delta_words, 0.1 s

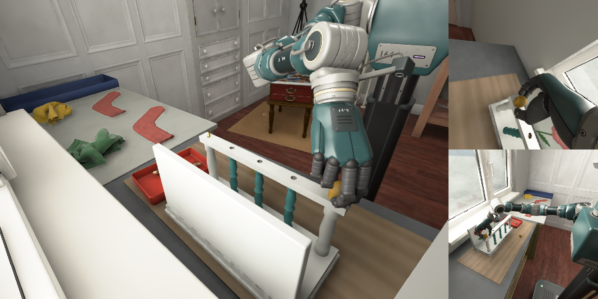R 172 277 291, -1 100 2, -7 2 -100, 30, tips 15 24 124, 24 69 125, 6 69 125, -10 40 65, -21 39 59. Base. Camera 484, -3 55 84, 100 5 0

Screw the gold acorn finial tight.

R up 1 near 2 tipnear 1 ccw 26 tipright 1t500500500i500500500m500500500r500500501l500500500 B500500500
